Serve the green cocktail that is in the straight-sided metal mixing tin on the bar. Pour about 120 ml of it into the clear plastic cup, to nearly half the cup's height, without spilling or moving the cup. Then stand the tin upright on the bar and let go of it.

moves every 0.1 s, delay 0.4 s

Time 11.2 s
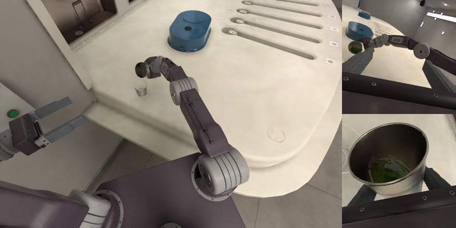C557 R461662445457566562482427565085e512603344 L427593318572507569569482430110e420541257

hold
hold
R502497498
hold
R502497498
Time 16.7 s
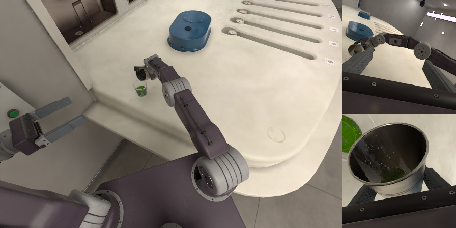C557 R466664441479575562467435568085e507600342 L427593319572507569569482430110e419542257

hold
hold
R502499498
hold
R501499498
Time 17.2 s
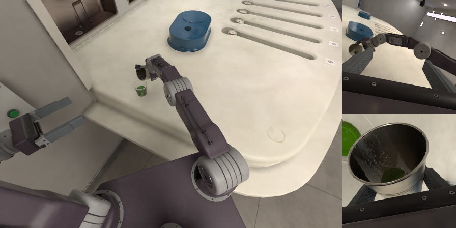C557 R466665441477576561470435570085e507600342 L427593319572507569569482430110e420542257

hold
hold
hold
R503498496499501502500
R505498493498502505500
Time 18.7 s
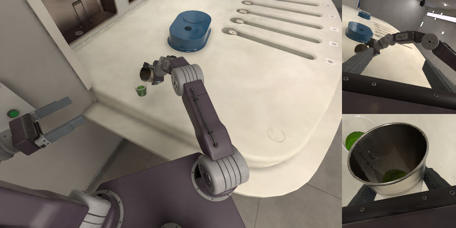C557 R472666431463577552501444583085e516583342 L427593319572507569569482430110e419542257

R510503482491507515500
R510505483491507515500
R510506483492507514500
R509506483492507514500
R509506484491507514500
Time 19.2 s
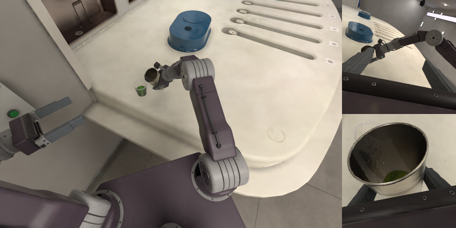C557 R477668422450573546525462589085e523579342 L427593319572507569569482430110e419542257

R509508484491507514500
R509512484492507514500
R509515485493506512500
R507516489495503507500
R505514492
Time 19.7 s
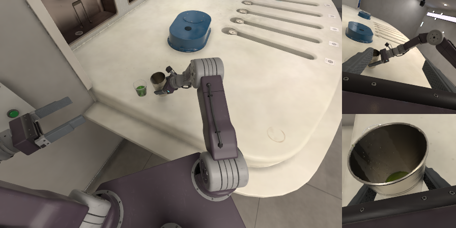C557 R482672414437565542544486588085e530580343 L427593319572507569569482430110e419542257

R503510496
R501506497
hold
hold
hold
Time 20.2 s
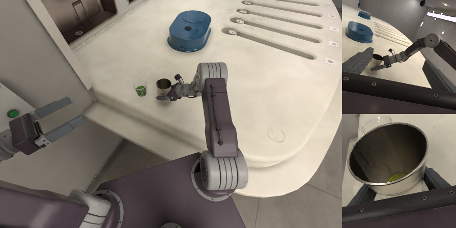C557 R485680409431560541551500586085e533586346 L427593319572507569569482430110e419542257

hold
hold
R500498500
hold
hold
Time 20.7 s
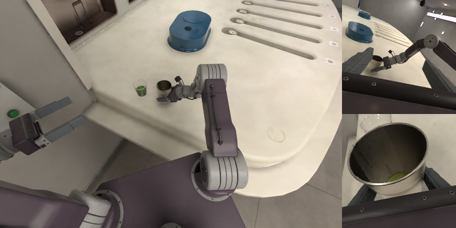C557 R485681409431560541551500586085e533587346 L427593319572507569569482430110e419542257

hold
R500499499500500501525
hold
hold
hold
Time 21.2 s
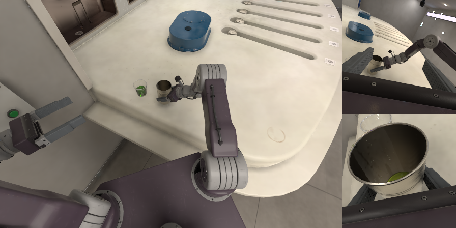C557 R485681409431560541551500586085e533587346 L427593319572507569569482430110e419542257

hold
hold
R504496497
R510491493
R519482487
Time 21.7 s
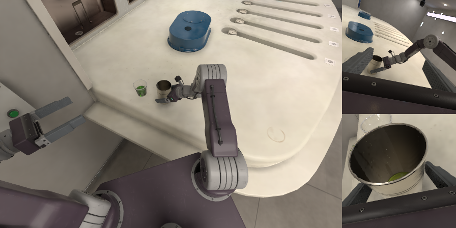C557 R485681409431559541551500586110e533587346 L427593319572507569569482430110e419542258

R529473482
R534466479500500500500
R535462478
R533459478
R531458480
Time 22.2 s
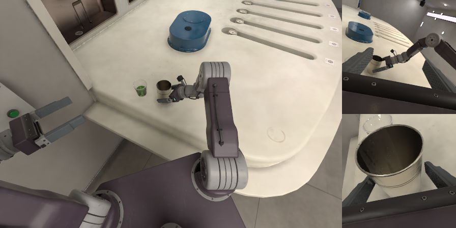C557 R491676405431560541552500586110e539579343 L427593319572507569569482430110e419542257

R526461483
R519468487
R512480491
R505491496
hold
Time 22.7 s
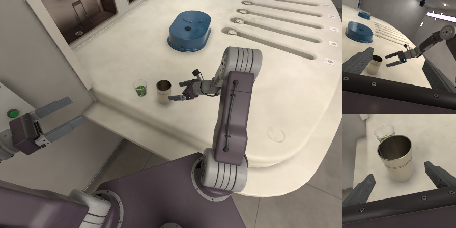C557 R508655395431559542552500585110e548560331 L427593319572507569569482430110e419542258

hold
hold
hold
hold
hold
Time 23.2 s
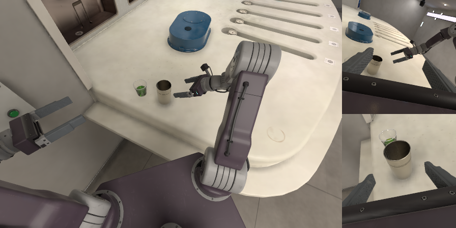C557 R512648392431560541552500586110e549557327 L427593319572507569569482430110e419542258

hold
hold
hold
hold
hold
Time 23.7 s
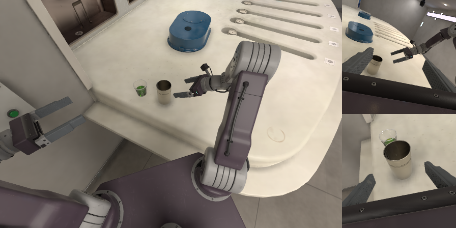C557 R512648392431560541551500586110e549557327 L427593319572507569569482430110e419542258

hold
hold
hold
hold
hold
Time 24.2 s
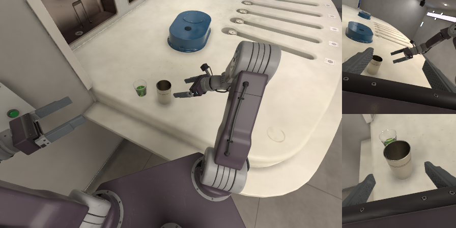C557 R512648392431560541551500586110e549557327 L427593319572507569569482430110e419542258

hold
hold
hold
hold
hold
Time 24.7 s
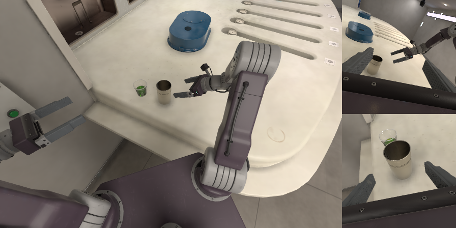C557 R512648392431560541551500586110e549557327 L427593319572507569569482430110e419542258

done
